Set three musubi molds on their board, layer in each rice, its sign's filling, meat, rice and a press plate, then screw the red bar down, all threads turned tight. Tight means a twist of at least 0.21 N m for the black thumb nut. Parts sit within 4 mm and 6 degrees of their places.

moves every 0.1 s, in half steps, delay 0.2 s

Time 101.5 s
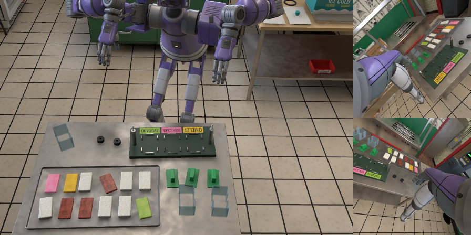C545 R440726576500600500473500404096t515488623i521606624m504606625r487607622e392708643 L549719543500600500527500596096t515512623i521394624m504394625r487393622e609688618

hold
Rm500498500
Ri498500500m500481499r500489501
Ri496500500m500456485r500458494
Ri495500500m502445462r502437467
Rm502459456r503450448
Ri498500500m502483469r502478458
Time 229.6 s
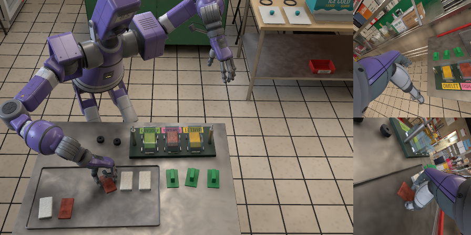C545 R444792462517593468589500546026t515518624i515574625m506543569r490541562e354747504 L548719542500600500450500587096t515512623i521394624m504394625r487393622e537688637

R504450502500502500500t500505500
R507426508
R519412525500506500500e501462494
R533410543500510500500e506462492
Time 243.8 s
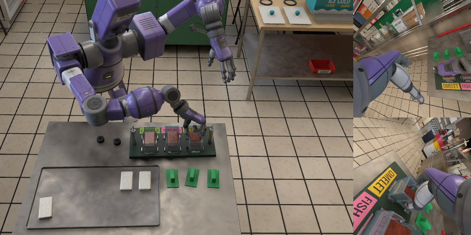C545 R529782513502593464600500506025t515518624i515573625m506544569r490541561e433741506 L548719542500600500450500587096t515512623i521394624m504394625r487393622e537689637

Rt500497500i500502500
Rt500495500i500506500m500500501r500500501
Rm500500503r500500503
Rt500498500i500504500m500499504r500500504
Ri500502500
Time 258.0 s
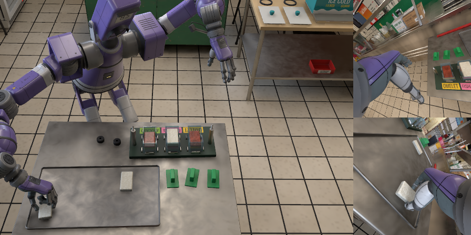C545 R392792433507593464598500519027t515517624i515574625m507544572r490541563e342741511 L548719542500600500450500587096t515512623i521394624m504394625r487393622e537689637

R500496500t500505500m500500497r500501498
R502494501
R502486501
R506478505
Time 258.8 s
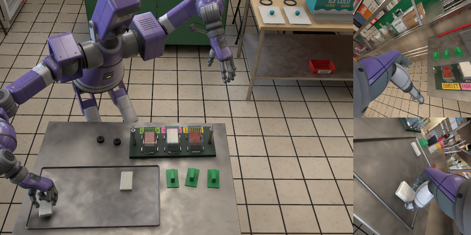C545 R393788434507593464598500519026t515518625i515574625m507544567r490542560e341740512 L548719542500600500450500587096t515512623i521394624m504394625r487393622e537689637

R580468568
R584466570501504498500t501506499i500495499e496488503
R582466569e501486498
R581466571501502498500
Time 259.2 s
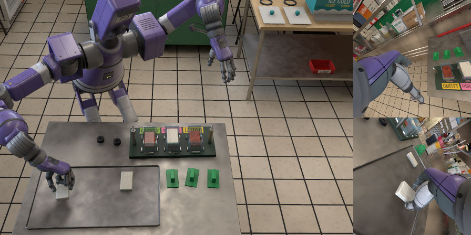C545 R406781446505593464599501517026t515518625i515574625m507544567r490542560e337738515 L548719542500600500450500587096t515512623i521394624m504394625r487393622e537689637

R581468571500502500500
R580466568500504500500
R580468568
R580468568503504499500
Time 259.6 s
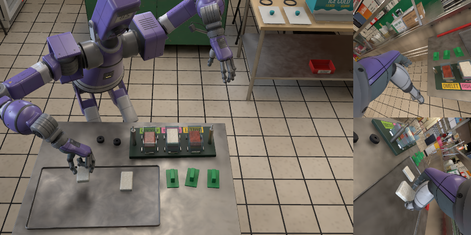C545 R425773462505593463599501515026t516518624i515574625m507544567r490542560e339736514 L548719542500600500450500587096t515512623i521394624m504394625r487393622e537688637

R583466572
R582466569501504498500
R584466570e569486460
R582466569500504500500
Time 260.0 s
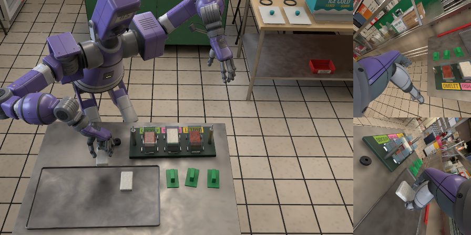C545 R442766476504593464599501512026t516518624i515574625m507544567r490542560e347736507 L548719542500600500450500587096t515512623i521394624m504394625r487393622e537688637

R580466568500504500500
R581468571
R581468571501504498500
R580474568e602472479
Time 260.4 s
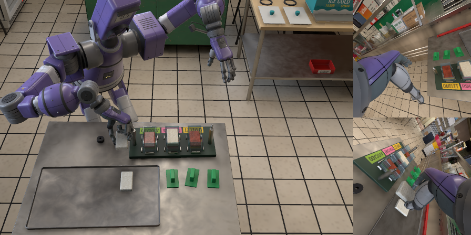C545 R459759491503593464600501509026t516518624i515574625m507544567r490542560e363733499 L548719542500600500450500587096t515512623i521394624m504394625r487393622e537688637

R578496567500504500500
R570526561
R548558543
R523574520
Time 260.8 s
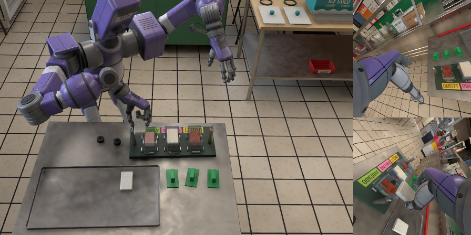C545 R475754505502593464600500507026t516518624i515574625m507544567r490542560e383729494 L548719542500600500450500587096t515512623i521394624m504394625r487393622e537688637

R505566507
R500542500
R500520500
hold
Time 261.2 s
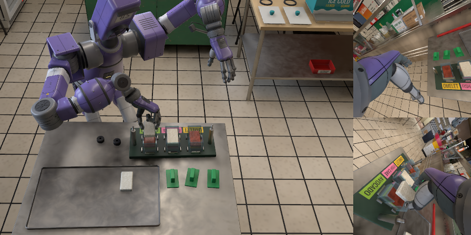C545 R482767511502593464600500506026t516518624i515574625m507544567r490542560e391735494 L548719542500600500450500587096t515512623i521394624m504394625r487393622e537688637

hold
R498498499500502500500
hold
R500500500
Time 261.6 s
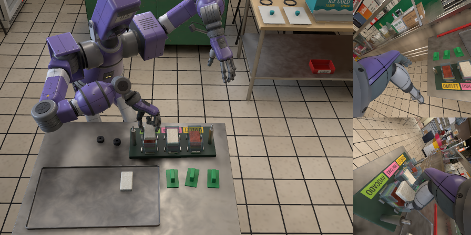C545 R482770511502593464600500506026t516518624i515574625m507544567r490542560e391737494 L548719542500600500450500587096t515512623i521394624m504394625r487393622e537688637

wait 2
R500508500
R498518499
R498532499
R500540500t499505499e495516502
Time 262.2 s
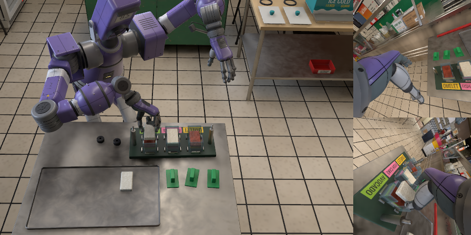C545 R482770511502593464600500505026t516518624i515574625m507544567r490542560e391737494 L548719542500600500450500587096t515512623i521394624m504394625r487393622e537688637

R500536500
R500524500t500504500i501496500
R499514502t500501500i500499500
Rt501500500i500501500
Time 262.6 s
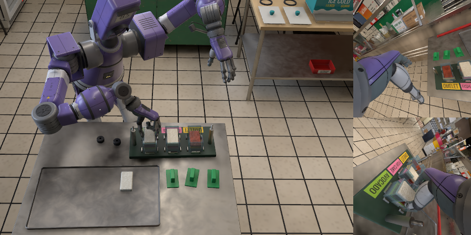C545 R482777511502593464600500505026t515518624i515574625m507544567r490542560e390740494 L548719542500600500450500587096t515512623i521394624m504394625r487393622e537688637

Rt501499500i500501500
Rt501498500i500502500
Rt500497500i500502500
Rt500496500i500505500m500500501r500500501
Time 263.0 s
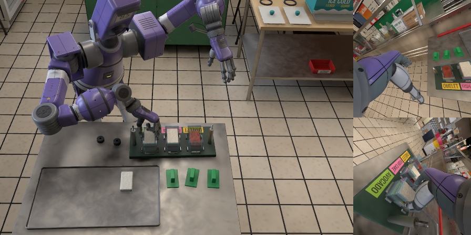C545 R482779511502593464600500505028t516517624i515576625m507544567r490542560e389741494 L548719542500600500450500587096t515512623i521394624m504394625r487393622e537688637

Rt499497500i500504500m500500504r500499503
Rm500500505r500499504
Rm500500505r500499504
hold
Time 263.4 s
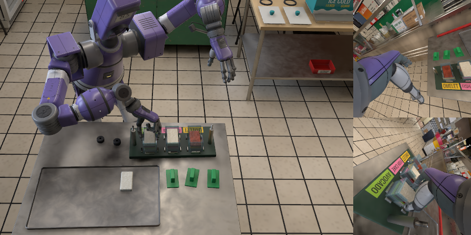C545 R482779511502593464600500505034t516513624i515580625m507544570r490541562e390741494 L548719542500600500450500587096t515512623i521394624m504394625r487393622e537688637

Rm500500502r500500502
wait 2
R500486500
R500470500
R500444500
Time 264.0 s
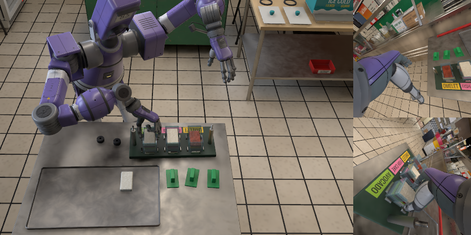C545 R482779511502593464600500505035t515512624i515581625m507544574r490540566e390741494 L548719542500600500450500587096t515512623i521394624m504394625r487393622e537688637

R499424497
R498402490
R493402479
R477440451e466468501
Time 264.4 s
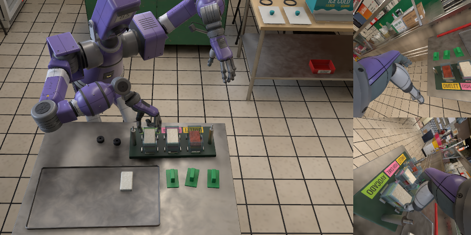C545 R482769511502593464600500505035t515512624i515581625m507544574r490540566e390736494 L548719542500600500450500587096t515512623i521394624m504394625r487393622e537688637

R464484422e438494503
R459526406
R461548407
R460556409500502500500
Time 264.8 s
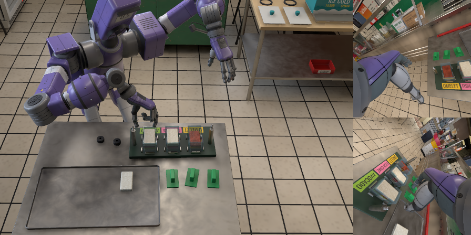C545 R478756501502593464600500505035t515512624i515581625m507544574r490540566e384729494 L548719542500600500450500587096t515512623i521394624m504394625r487393622e537688637

R461556412
R459556411
R463556413
R465558421
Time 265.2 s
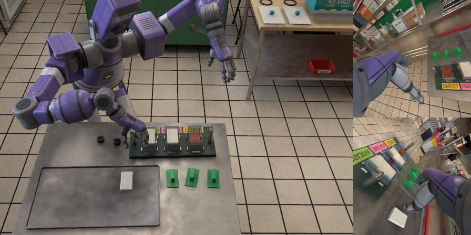C545 R469766482502593464600500505035t515512624i515581625m507544574r490540566e372736496 L548719542500600500450500587096t515512623i521394624m504394625r487393622e537688637

R473556438
R483546463e488512505
R493536483e492504503
R499518497e497502501
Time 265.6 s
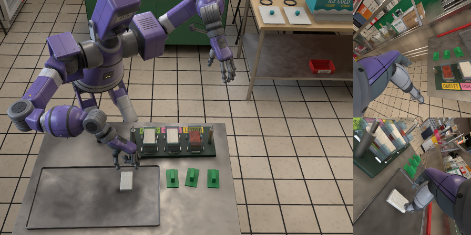C545 R463776468502593464600500505035t515512624i515581625m507544574r490540566e367742498 L548719542500600500450500587096t515512623i521394624m504394625r487393622e537688637

hold
hold
hold
hold
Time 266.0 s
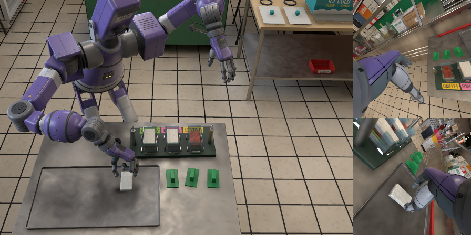C545 R462782464502593464600500505035t515512624i515581625m507544574r490540566e366742498 L548719542500600500450500587096t515512623i521394624m504394625r487393622e537688637

R500508500500502500500
R500518500
R500532500
R501538498497500501500t500503500i500497500
R501534498t500505500i500495500
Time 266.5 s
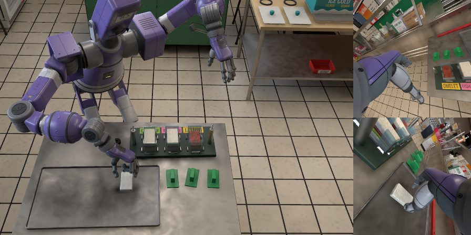C545 R462785464501593464600500504035t515512624i515581625m507544574r490540566e366743498 L548719542500600500450500587096t515512623i521394624m504394625r487393622e537688637

R500526500t500505500i500495500
R500514500t500504500i500495500
Rt500504500i500495500
Rt500502500i500497500
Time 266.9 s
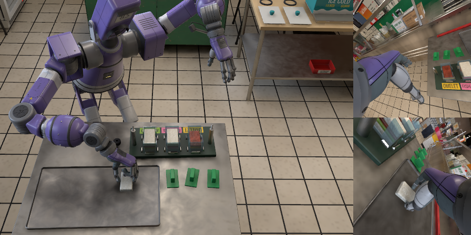C545 R462791464501593463600501504028t515517624i515576626m507544574r490540566e366746499 L548719542500600500450500587096t515512623i521394624m504394625r487393622e537688637

Rt500504499i501495499m500500498r500500498
Rm500500497r500500497
Rt501506499i501494499m500500497
Rm500500497r500500497
Rm500500497r500500497
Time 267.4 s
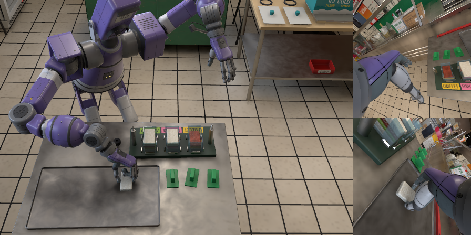C545 R462791464501593463600501504027t515517624i515574625m507544572r490540564e366746499 L548719542500600500450500587096t515512623i521394624m504394625r487393622e537688637

Rm500500497
R498498499
R498494499
R500486500r500501499
R502476501
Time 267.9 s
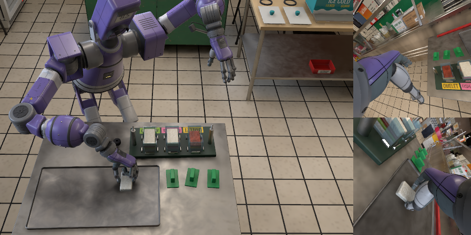C545 R462791464501593463600501504026t515518624i515574625m507544568r490540560e366746499 L548719542500600500450500587096t515512623i521394624m504394625r487393622e537688637

R504452502
R510430507
R528418520
R550424535e544466484
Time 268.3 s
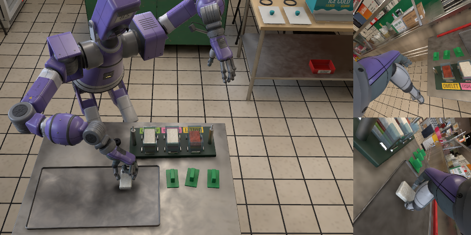C545 R462786464501593463600501504026t516518624i515574625m507544568r490541560e366744499 L548719542500600500450500587096t515512623i521394624m504394625r487393622e537688637

R570446548
R583466558
R586486562
R589488564
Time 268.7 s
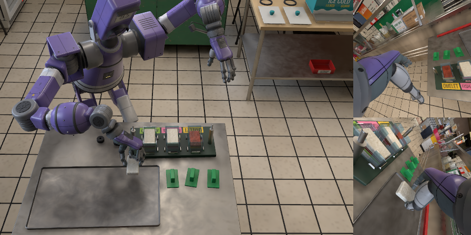C545 R471771471501593463600500504026t516518624i515574625m507544568r490541560e374738496 L548719542500600500450500587096t515512623i521394624m504394625r487393622e537688637

R587492563e587490496
R589492564501498498500e589488501
R586490562e590486506
R586490562
